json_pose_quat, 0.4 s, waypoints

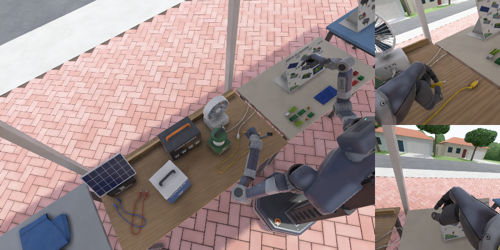R 581 -366 369, 43 41 -80, 87 -43 25, 0, tips 15 35 125, 16 58 125, 6 43 74, -10 40 66, -22 39 60. L 462 63 76, -6 -43 -90, -97 24 -5, 1, tips 16 -35 105, 18 -56 108, 6 -45 63, -10 -43 56, -22 -42 51. Base. Camera 92 682 1426, 47 -17 -87, -53 -84 -13
{"right": {"position": [0.581, -0.366, 0.369], "rotation": [0.050, -0.788, -0.530, -0.309], "gripper": 0.000, "thumb": [0.015, 0.035, 0.125], "index": [0.016, 0.058, 0.125], "middle": [0.006, 0.043, 0.074], "ring": [-0.010, 0.040, 0.066], "little": [-0.022, 0.039, 0.060]}, "left": {"position": [0.462, 0.063, 0.076], "rotation": [0.162, 0.597, -0.770, 0.155], "gripper": 0.001, "thumb": [0.016, -0.035, 0.105], "index": [0.018, -0.056, 0.108], "middle": [0.006, -0.045, 0.063], "ring": [-0.010, -0.043, 0.056], "little": [-0.022, -0.042, 0.051]}, "base": [0.000, 0.000, 0.000]}

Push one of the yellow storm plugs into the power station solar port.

{"right": {"position": [0.580, -0.366, 0.369], "rotation": [0.049, -0.789, -0.530, -0.308], "gripper": 0.001, "little": [-0.021, 0.039, 0.060]}, "left": {"position": [0.462, 0.139, 0.092], "rotation": [0.128, 0.702, -0.679, 0.176], "gripper": 0.000, "thumb": [0.019, -0.049, 0.098], "index": [0.022, -0.042, 0.099], "ring": [-0.011, -0.043, 0.056]}}
